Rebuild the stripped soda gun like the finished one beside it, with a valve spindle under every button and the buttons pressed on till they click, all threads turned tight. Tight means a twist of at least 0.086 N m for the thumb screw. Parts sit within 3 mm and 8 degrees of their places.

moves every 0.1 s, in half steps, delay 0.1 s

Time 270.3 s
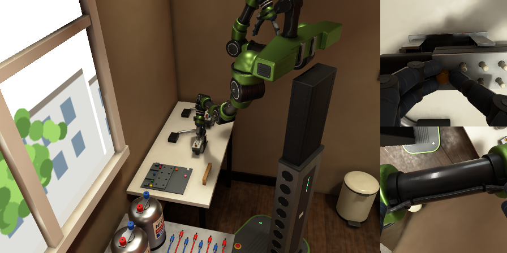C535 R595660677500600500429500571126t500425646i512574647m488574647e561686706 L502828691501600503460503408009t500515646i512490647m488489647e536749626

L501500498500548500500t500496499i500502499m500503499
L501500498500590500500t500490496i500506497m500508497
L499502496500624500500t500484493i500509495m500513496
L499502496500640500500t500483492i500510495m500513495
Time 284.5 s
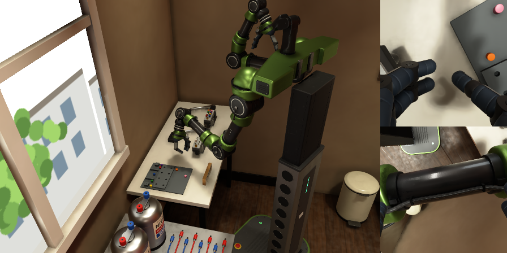C535 R594679677500600500429500571126t500425646i512574647m488574647e561704707 L474826645520598494427511433018t500518645i512483646m488483647e533783596

L455558435495456487500
L457558439495458487500
L463556443497460488500
L472552456498466490500
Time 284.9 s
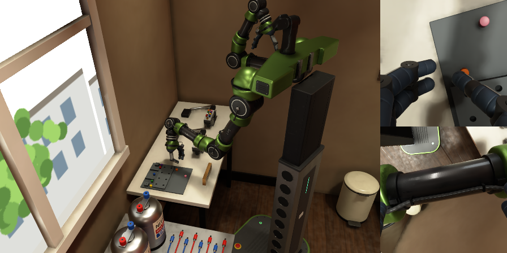C535 R594679677500600500429500571126t500425646i512574647m488574647e561704707 L466836635529596497447514417018t500518645i512483646m488483647e526782594

L482546470498474492500
L492534484499484496500
L496520493500492498500
hold
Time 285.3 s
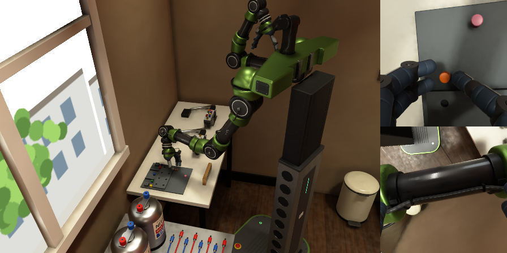C535 R594679677500600500429500571126t500425646i512574647m488574647e561704707 L463843630533594501460515410018t500518645i512483646m488483647e521780594

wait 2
L504498499
L504500499
L504506499
L504514499
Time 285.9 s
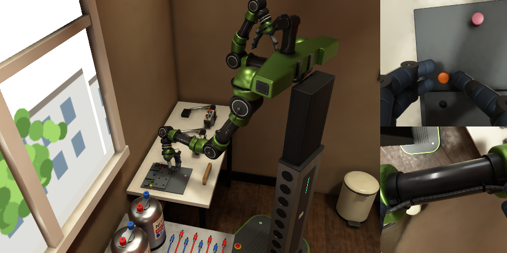C535 R594679677500600500429500571126t500425646i512574647m488574647e561704706 L463844630534594501461515409018t500518645i512483646m488483647e521780594

L504520499
L502520500
L502514500
hold
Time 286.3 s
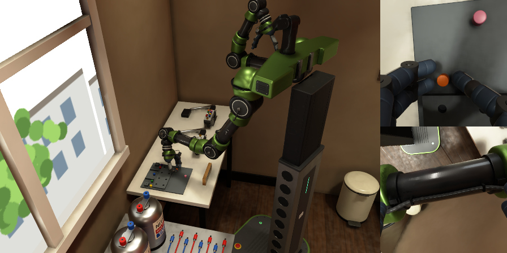C535 R594679677500600500429500571126t500425646i512574647m488574647e561704706 L463847630534594501461515409018t500518645i512483646m488483647e521780594

L502502500
Lt500496500i500504500m500504500
Li500505500m500505500
Lt500496500m500505500
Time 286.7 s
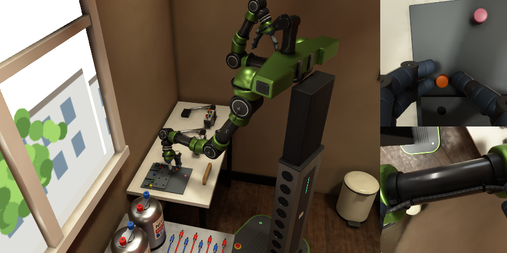C535 R595679677500600500429500571126t500425646i512574647m488574647e561704706 L463847630533594501461515409017t500518645i512483646m488483647e521780594

Lt500495500i500505500m500505500
Li500505500m500505500
Lt500495500i500505500m500503500
Lt500501500i500505500m500500499
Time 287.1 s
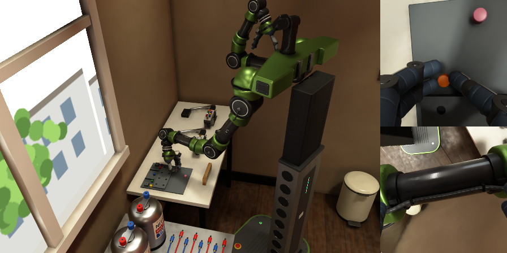C535 R594679677500600500429500571126t500425646i512574647m488574647e561704706 L463847630533594501461515409009t500514646i512489647m488488647e520780594

Lt500498499i500502500m500502499
Lt500495498i500501499m500505498
Lt500492497i500503498m500508498
hold
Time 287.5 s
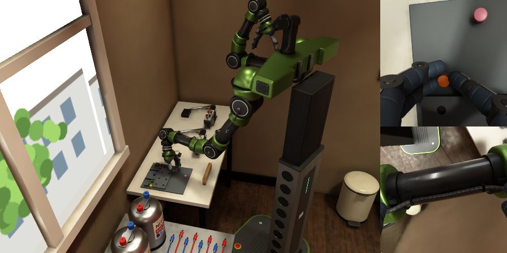C535 R594679677500600500429500571126t500425646i512574647m488574647e561704706 L463847630533594501461515409006t500514646i512493647m488488647e520780594

L504496499503500505500
L504492499509500512500
L505486497516500521500m500508497
L506478499520498528500t500497499i500499500m500507497
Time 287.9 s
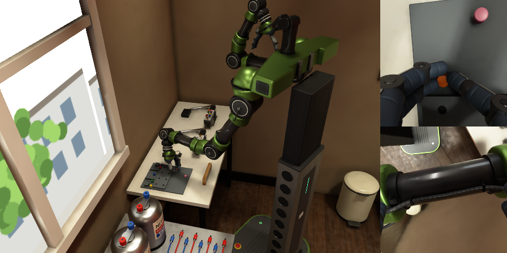C535 R594679677500600500429500571126t500425646i512574647m488574647e561704707 L463847630531595503460515410002t500512645i512496645m488488648e522781593

L508468500521488528500t500499500i500498501m500506498
L512460507523478525500
L517458516526468520500
L521462526529464515500t500497499
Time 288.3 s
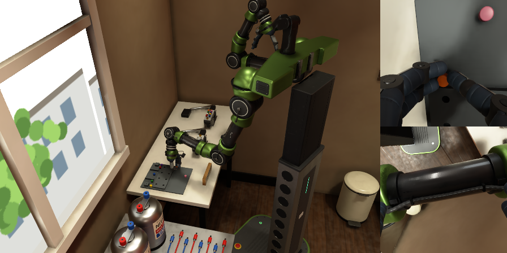C535 R595679677500600500429500571126t500425646i512574647m488574647e561704706 L464843630516598515462520410004t500513645i512495645m488489648e531785586

L524464531530462513500
L527466532532462511500
L527464532533464508500
L527464532534464506500
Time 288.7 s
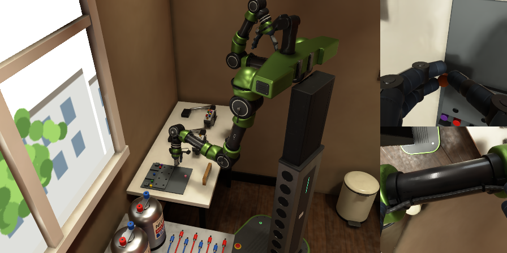C535 R594679677500600500429500571126t500425646i512574647m488574647e561704707 L467837636502595533479532408004t500513646i512494646m488489648e538788582

L527464532535464501500
L527466534534464497500
L528464536533464494500
L528466538532466490500
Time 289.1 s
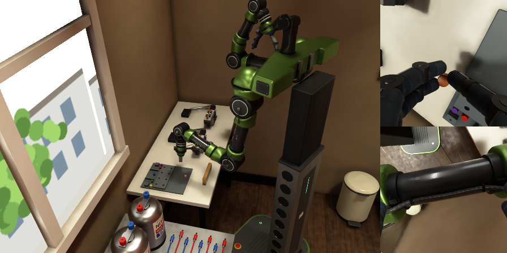C535 R595679677500600500429500571126t500425646i512574647m488574647e561704706 L470831642491586550497550413004t500513646i512494646m488489648e544789577

L529466540532466488500
L531468542531466484500
L532470544530466482500
L532474544530466480500
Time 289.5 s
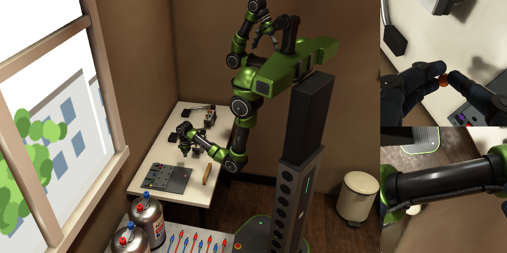C535 R594679677500600500429500571126t500425646i512574647m488574647e561704706 L475825649485577562517564425004t500513646i512494646m488489648e547790575

L532476545525466475500
L533480547519466470500
L531482550517466469500
L531484550514466467500
